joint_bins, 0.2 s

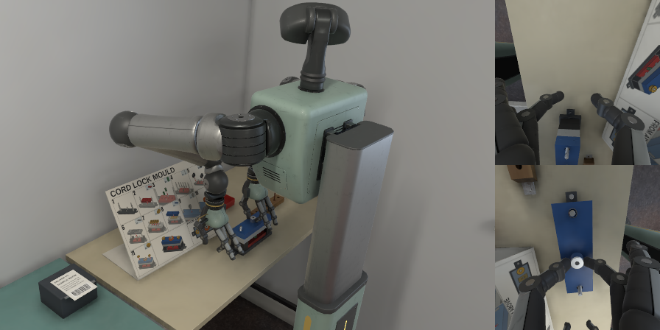R joints 80 29 -116 127 -70 -23 0, 303 -124 107, -4 0 -100, -99 -10 4, 16, tips 0 -18 144, 23 81 144, 0 16 146, -23 86 142. L joints 83 18 -122 125 -65 -25 18, 295 87 93, 0 0 -100, 100 9 0, 42, tips 0 30 145, 23 -102 129, 0 -29 147, -23 -100 131. Torso joints 866. Base. Camera -600 1012 1018, 58 -69 -44, -74 -67 8

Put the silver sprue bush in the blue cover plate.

126 128 127 126 129 126 127 3 128 128 128 128 128 128 128 128 128 128 128 128 128 128 128 128 128 128 128 84 128 128 128 128 128 128 128 128 128 128 128 128 128 128 128 128
